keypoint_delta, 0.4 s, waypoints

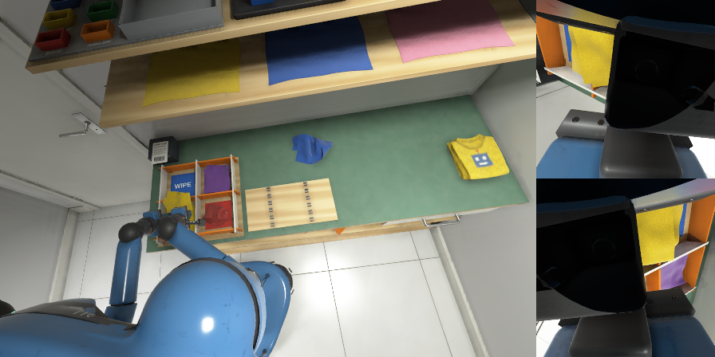R -455 985 260, -15 88 46, -9 -47 88, 3. L -543 984 251, 6 88 48, 8 47 -88, 4. Base. Camera 1044, -10 92 38, 99 11 0

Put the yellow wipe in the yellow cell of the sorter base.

R505516467501504490501510484 L504517467500502491500508484 B500500500
